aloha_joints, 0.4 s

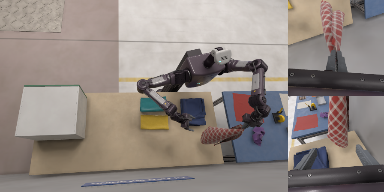R joints 136 96 -129 128 -44 25 74, 448 -195 1296, 38 75 -54, 89 -46 0, 95. L joints 151 4 -133 66 -67 58 -68, 583 63 1517, 31 -11 -95, 59 80 10, 2. Torso joints 934. Base. Camera 544 -795 2686, -29 19 -94, 28 95 10
[2.641, 0.076, -2.323, 1.144, -1.169, 1.014, -1.182, 0.02, 2.368, 1.670, -2.245, 2.241, -0.763, 0.428, 1.298, 0.86, 0.934, 0.000, 0.000, 0.000]

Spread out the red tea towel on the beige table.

[2.648, 0.108, -2.309, 1.186, -1.134, 0.999, -1.399, 0.00, 2.341, 1.637, -2.276, 2.202, -0.709, 0.453, 1.258, 0.86, 0.934, 0.000, 0.000, 0.000]
